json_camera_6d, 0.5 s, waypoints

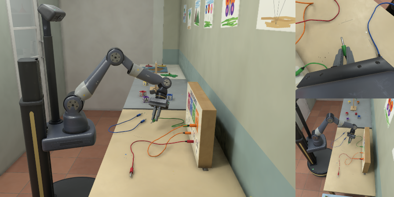R 42 119 1514, -27 93 -23, -89 -15 44, 12. Base. Camera 612, 1 -96 -29
{"arm": {"position": [0.042, 0.119, 1.514], "rotation": [-0.379, -0.325, -0.867, -0.885, -0.146, 0.441], "gripper": 0.012}, "base": [0.000, 0.000, 0.000]}

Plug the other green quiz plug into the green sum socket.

{"arm": {"position": [0.068, 0.088, 1.433], "rotation": [0.086, -0.296, -0.951, -0.995, 0.019, -0.096], "gripper": 0.000}, "base": [0.000, 0.000, 0.000]}
